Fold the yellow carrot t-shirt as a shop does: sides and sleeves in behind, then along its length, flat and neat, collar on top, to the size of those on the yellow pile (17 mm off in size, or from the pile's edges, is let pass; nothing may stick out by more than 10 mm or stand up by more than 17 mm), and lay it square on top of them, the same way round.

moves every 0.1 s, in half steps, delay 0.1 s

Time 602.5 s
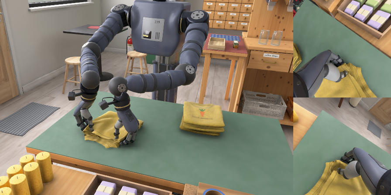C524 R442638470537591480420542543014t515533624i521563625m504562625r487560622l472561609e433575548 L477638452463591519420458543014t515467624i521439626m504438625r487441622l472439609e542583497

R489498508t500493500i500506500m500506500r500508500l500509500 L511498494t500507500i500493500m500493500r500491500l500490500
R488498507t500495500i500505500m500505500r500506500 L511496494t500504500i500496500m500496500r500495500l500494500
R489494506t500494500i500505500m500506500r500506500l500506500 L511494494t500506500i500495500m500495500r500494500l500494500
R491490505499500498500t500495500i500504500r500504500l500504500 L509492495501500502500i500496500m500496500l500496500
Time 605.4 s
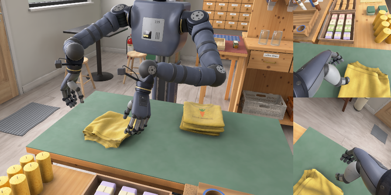C524 R425617492543587476418549529047t515516624i521578625m504578625r487578622l472581610e404575573 L483619451457587524482466592057t515489625i521417626m504417625r487416622l472414609e574583493

R480494535496496497500i500502500l500501500 L491500521488530495500t500504500i500497500m500497500r501497500
R479496538496496497500i500501500 L489500526490530494500l500499500
R479494538496496497500t500499500i500501500m500501500r500501500l501501500 L488500529490528494500t500503500i500497500m500497500r500497500l500498499
R479496538498496496500i500501500 L486500530491528496500t500502500
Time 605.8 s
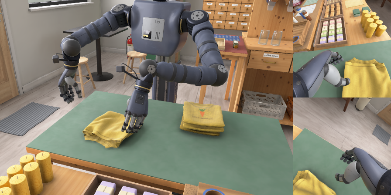C524 R420616500545585475418551526049t515515624i521579625m504579625r487579622l472582610e398575582 L482619456467591525502474597064t515493625i521414626m504414625r488413622l473411609e575582493

R479496538498500496500t500498500i500502500m501502500r500502500l500501500 L485500531491528496500t500503500i500497500m500497500r500497500l500497499
R480498540498502496500 L485500531488528495500
R480498540m500502500r500502500l500502500 L483500532488530495500t500504500i500496500m500496500r500497500l499494498
R479498542496500497500i500501500 L484502529490530494500
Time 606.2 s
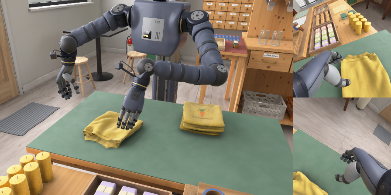C524 R416615507547584474419553524052t515513624i521580625m504580625r487581622l472583610e394574592 L480619462474593525519480596069t515495625i521411626m504411625r488410622l473410609e575582493

R478496543496502497500t501498500i500502500r500502500 L484502526491528496500t500503500i500497500m500497500r500497500l500497499
R479498545498502496500i500501500m500501500 L484502526489524497500
R479498545t500498500i500501500m500502500l500501500 L484504525489520497500t500503500i500497500m500497500r500497500l500498499
R480498547499500498500i500501500 L484510525489518497500e492498497
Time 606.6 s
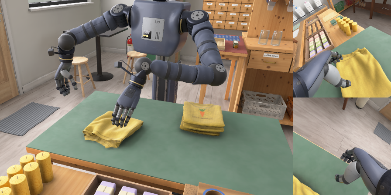C524 R411614517549582471420556524055t515512624i521582625m504582625r487583622l473585610e391573603 L476620468484596521541487590077t515499625i522407626m504407625r488407622l472405607e574582492

R480496547496502497500t500498500i500502500r501501500l500502500 L483512523489518497500t500503500i499497500m500497500r500497500l500498499
R480498549t500499500m500501500 L483514523490518498500
R480498549498502496500t500498500m500501500r500502500 L483516523490518498500t500502500i500498500m500497500r500497500l499496498
R479498550498502496500t500499500i500501500m500501500e491466561 L486520521489516497500
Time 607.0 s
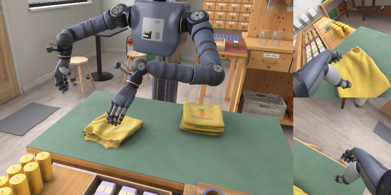C524 R407614526550581469421557524058t515510624i521583625m504583625r488584622l472586610e388570615 L473622472488598515551493585083t515502625i521404626m504404625r487404622l473405607e572582492

R480498551498502496500t500498500i500502500m500502500r500502500l500501500 L487520518489516497500t500503500i500498500m500497500r500497500l499495498
R479498554t500499500i500501500 L491518514489518497500t500502500
R479498554497500499500t500498500i500501500l500501500 L495518507490518498500
R479500554496502497500t500499500i500501500m500501500r500501500l500501500 L497516504495510498500
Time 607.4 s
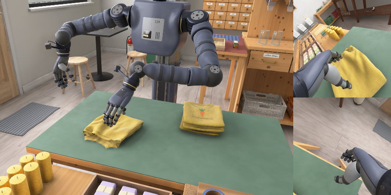C524 R403614537551580467423559524061t515509624i521585625m504585625r488586622l472588610e387562629 L470626476492599509562498579089t515505625i521401626m504401625r487401622l472403606e570583493

R480500556t500498500i500502500m500501500r500502500l500501500 L501516502
R478498557498502496500t500499500m500501500 L500516500500500500500
R478498557t500499500m500502500l500501500 L500516500
R479498559496500497500t500499500i500501500 L500514500
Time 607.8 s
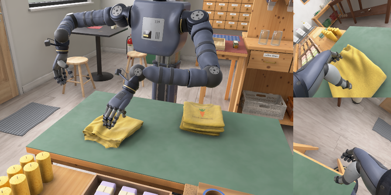C524 R398613551552578465424561524065t515507624i521587625m504586625r488587622l472589609e388551642 L469630477494600506567500574090t515506624i521401626m504401625r487400622l472400605e570584494

R479500559496500497500t500498500i500502500m500502500r500501500l500502499 L500516500
R478500561499502498500i500501500 L500516500
R478500561499502498500t500498500i500501500m500501500r500502500 L500516500
R478500561498502496500 L500516500
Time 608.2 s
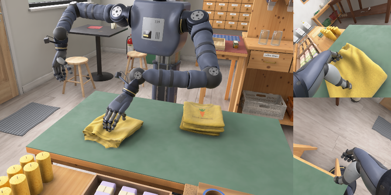C524 R393613564553576463426563523068t515505624i521588625m504588625r488588622l473588609e392535652 L469634477494600506567500574090t515506624i521401626m504401625r487400622l472400605e570586495

R481500558498502496500 L500514500
R487498536 L500508500
R496498514
R500500500500500500500
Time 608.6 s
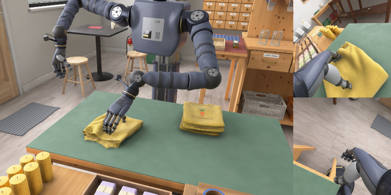C524 R389613575554575461427565523069t515504624i521589625m504589625r488590622l473588610e396523657 L469636477494600506567500574090t515506624i521401626m504401625r487400622l472400605e570587495

hold
R500500500
L503502501
L503504501m501500500
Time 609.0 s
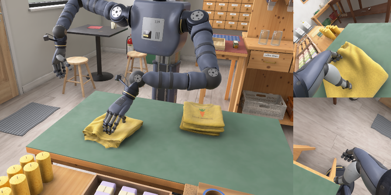C524 R389613575554575461427565523069t515504624i521589625m504589625r488590622l473588610e396522657 L469637477494600506567500574090t515506624i521401626m504401625r487400622l472400605e570587495

L501506502500502500500
L499504507500504500500
L502502512500506500500
L501500515500508500500
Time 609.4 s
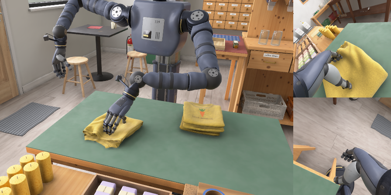C524 R389613575554575461427565523069t515504624i521589625m504589625r488590622l473588610e396522657 L469637478494600506568500573090t515506625i521401626m504400625r487400622l472400605e570587496

L501500515500508500500
L499500516500508500500m500501500
L499502516500508500500
L500502518502508499500
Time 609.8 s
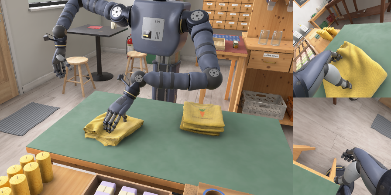C524 R389613575554575461427565523069t515504624i521589625m504589625r488590622l473588610e396522657 L469637481494600506572500569090t515506625i521401626m504400625r487400622l472400605e571587496

L499500519502510499500
L497500520500510500500
L498500522500512500500e502494495
L497500524500512500500
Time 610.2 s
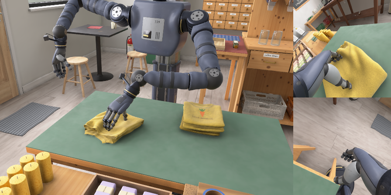C524 R389613575554575461427565523069t515504624i521589625m504589625r488590622l473588610e396522657 L469637485494600506577500564090t515506625i521401626m504401625r487400622l472400605e572587496

L495500525500512500500m499501500
L494502528500514500500
L494500528500514500500
L493500529502514499500
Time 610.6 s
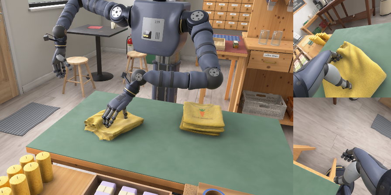C524 R389613575554575461427565523069t515504624i521589625m504589625r488590622l473588610e396522657 L468637490495600507583500556090t515506625i521401626m503401625r487400622l472400605e572587495

L492500531502516499500
L490500532500518500500m501500501
L490500532500518500500
L489500535500518500500
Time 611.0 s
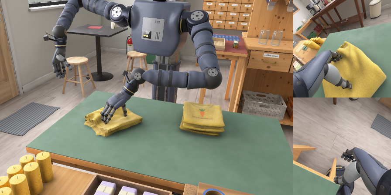C524 R389613575554575461427565523069t515504624i521589625m504589625r488590622l473588610e396522657 L466637497496600507589500546090t515506625i521401626m503401625r487400622l472400605e570587495

L487500539501518502500
L486500537501520502500
L486502537502520499500m501500500
L484502538502520499500
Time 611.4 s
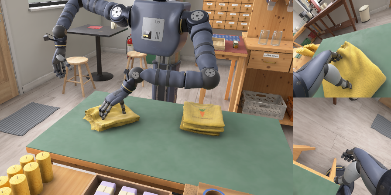C524 R389613575554575461427565523069t515504624i521589625m504589625r488590622l473588610e396522657 L464637505496600508594501533090t515506625i521401626m504401626r487400622l472400605e568587495

L483500541500520500500m500500499
L482500539500520500500m500500499
L480500540500522500500e472492494
L479500538500522500500
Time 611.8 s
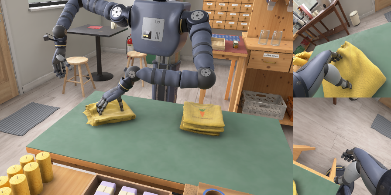C524 R389613575554575461427565523069t515504624i521589625m504589625r488590622l473588610e396522657 L460637514498600508598500519090t515506625i521401626m504401625r487400622l472400605e563587495

L484500529500516500500
L492500515500508500500
hold
hold
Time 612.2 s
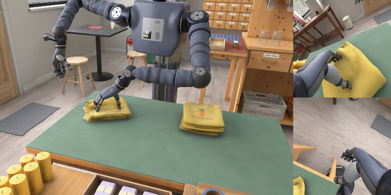C524 R389613575554575461427565523069t515504624i521589625m504589625r488590622l473588610e396523658 L457637520499600508600500507090t515506624i521401626m504401625r487400622l472400605e559586494

Lm500500501
L498500501
L493500513502506499500
L485500528502516499500
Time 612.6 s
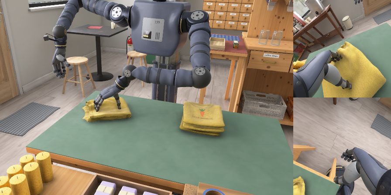C524 R389613575554575461427565523069t515504624i521589625m504589625r488590622l473588610e396522658 L456637520499600508600500506090t515506624i521401626m504401626r487400622l472400605e558586494

L478502536500520500500
L477502534500520500500
L477500533500520500500m500499500
L478500532500520500500
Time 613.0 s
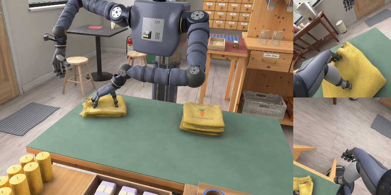C524 R389613575554575461427565523069t515504624i521589625m504589625r488590622l473588610e396522658 L452637527501600509600500492090t515506624i521401626m504401626r487400622l472400605e553585495

L480500531500518500500
L479500529500516500500m500499499
L478500527500516500500
L479500525500516500500
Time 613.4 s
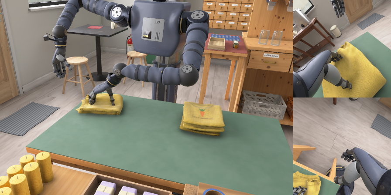C524 R389613575554575461427565523069t515504624i521589625m504589625r488590622l473588610e396523658 L448637533502600508598500480090t515506624i521401626m504401625r487400622l472400605e546584496

L481500524500516500500
L482500521500514500500
L481500519500514500500
L482500518500512500500
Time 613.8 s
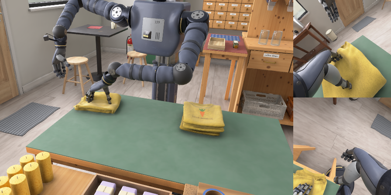C524 R389613575554575461427565523069t515504624i521589625m504589625r488590622l473588610e396523658 L443637539503600508595500467090t515506624i521401626m504400625r487400622l472400605e539584498

L484500517500512500500m500500501
L483500516500512500500
L484500513500510500500
L487500514500510500500
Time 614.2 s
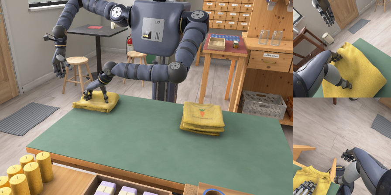C524 R389613575554575461427565523069t515504624i521589625m504589625r488590622l473588610e396523658 L439637542504600508591500459090t515506625i521401626m504401626r487400622l472400605e534583500

L488500511500508500500e480492506
L488500511500508500500
L489502508500508500500
L489502508500508500500
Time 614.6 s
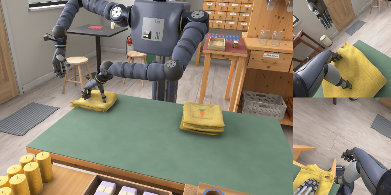C524 R389613575554575461427565523069t515504624i521589625m504589625r488590622l473588610e396522657 L437637545504600507588500453090t515506625i521401626m504401626r487400622l472400605e530582501

L488500507500508500500
L488500507500506500500
L491500505500504500500m501499499
hold
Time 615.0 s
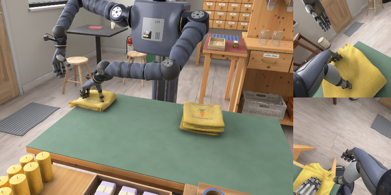C524 R389613575554575461427565523069t515504624i521589625m504589625r488590622l473588610e396522657 L434637546504600507586500449090t515506625i521401626m504401626r487400622l472400605e526581503

hold
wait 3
L500494500m499500501
L502488499
L502484499
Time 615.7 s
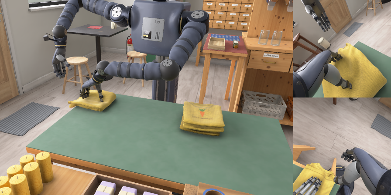C524 R389613575554575461427565523069t515504624i521589625m504589625r488590622l473588610e396522657 L434637546504600507585500448090t515506625i521401626m505400625r488400622l472400605e526581503

L500482500
L500480500
L500478500t500498500i500502500m500502500r500502500l500502501
L498476496500496496500t500493502m500501500r500505500l501504502
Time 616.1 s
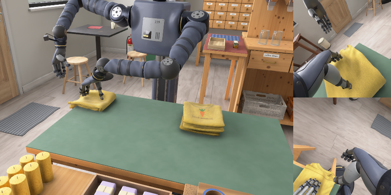C524 R389613575554575461427565523069t515504624i521589625m504589625r488590622l473588610e396522657 L434633546504600507585500448090t515506625i521401626m504400626r487400622l472400605e526580502

L495476494500492491500t500498500m500502500r500502500l501502501
L492476489499492489500t500495501i500502501r500502500
L488474481499492489500t501485501i500507501m500504500r500502500l500502501
L483470477500492491500t500500499i500503500m500504500l500502501
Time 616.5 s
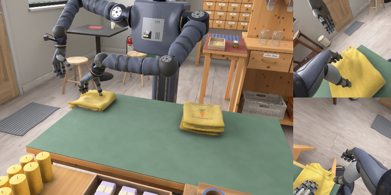C524 R389613575554575461427565523069t515504624i521589625m504589625r488590622l473588610e396522657 L433628545509599507588495452084t515501625i521403626m504402626r488403622l473403606e523576501

L482468474498492492500t500504498i500500499m500504500r500504500l500503501
L481468469497492490500t500506498i500500499m500503500
L481470467499492489500t500499500i500500499
L488480481t500485501i500507501m500505500
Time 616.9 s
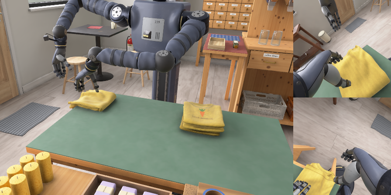C524 R389613575554575461427565523069t515504624i521589625m504589625r488590622l473588610e396522657 L429621539516599507590488457078t515499625i521407626m504407626r488407622l473406607e519570502

Lt500495500i500501500m500501499
L500500500t500503499m500499500
Lt500508499m500498500
R502500499
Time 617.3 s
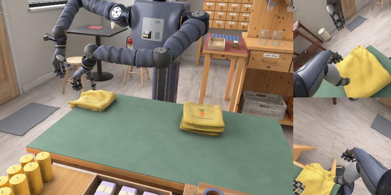C524 R389613575554575461427565523069t515504624i521589625m504589625r488590622l473588610e396522657 L428619536518598507590486459069t515493625i521410626m504409625r488408622l473406607e517568502

L502500499i500499500
R501500497 L501500497 B500500498
R501500497 L503500496 B500500497
R501500497500498500500 L504500498500498500500e502492495 B500500496
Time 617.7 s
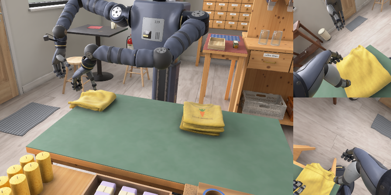C524 R389613575554575461427565523069t515504624i521589625m504589625r488590622l473588610e396523658 L428619536518598507590486459075t515498624i521408626m504408625r488408622l473406607e517568502

R502500495 L503500496 B500500495
R502500495 L502500495 B500500493
R502500492500498500500 L503500494500498500500 B500500492
R503500489 L507500492 B500500491
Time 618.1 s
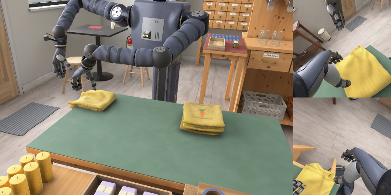C524 R389613576554575461427565523069t515504624i521589625m504589625r488590622l473588610e397524659 L427619537518598507590486458075t515498624i521408626m504408625r488408622l473406607e516567501

R503500485500498500500 L509500491500498500500 B500500490
R502498483500496500500 L508500491500496500500 B500500489
R503500482500496500500 L509500488500496500500 B500500489
R505500481500496500500 L510500485500496500500 B500500488
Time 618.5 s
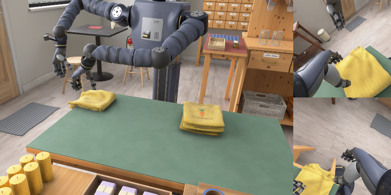C524 R388613577554575461428565524069t515504624i521589625m504589625r488590622l473588610e397527662 L427619538519598507590486458075t515498624i521408626m504408625r488408622l473406607e515568500

R506500478500496500500 L511498484500496500500 B500500486
R504500476500494500500 L511498484500494500500 B500500485
R506500475500494500500 L513500483500494500500 B500500484
R507498474500494500500 L514500481500494500500 B500500484
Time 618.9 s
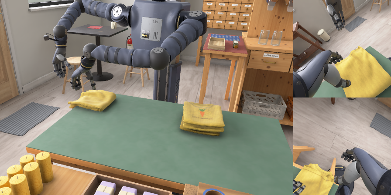C524 R388613578553575460428565524069t515504624i521589625m504589625r488590622l473588610e397532665 L426619538519598507589486457075t515498624i521408626m504408625r488408622l473406607e513568498

R506498472498494501500 L516500480500494500500 B500500483
R506500469498494501500 L516500477500494500500 B500500482
R507500468500494500500 L516500477500494500500 B500500481
R507500465500494500500 L515500477500494500500 B500500480
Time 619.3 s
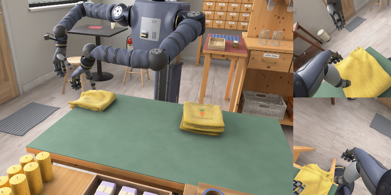C524 R388613579553575460428565524069t515504624i521589625m504589625r488590622l473588610e398539668 L426619539518598507589486457075t515498624i521408626m504408625r488408622l473406607e512568496

R507500465500492500500 L517500475500494500500 B500500479
R506500462500492500500 L519500475500492500500 B500500479
R507500461500492500500 L519500472500492500500 B500500479
R508500460500492500500 L520500471500492500500 B500500478
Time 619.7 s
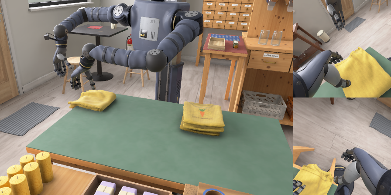C524 R388613580553575459428565525069t515504624i521589625m504589625r488590622l473588610e399548671 L425619540518598506589486456075t515498624i521408626m504408625r488408622l473406607e510568493

R508500459500492500500 L520500470500492500500 B500500477
R508500458500492500500 L520500472499492498500 B500500476
R508500458500492500500 L521500473499492499500 B500500476
R510500458500490500500 L521500470500490500500e529492478 B500500476
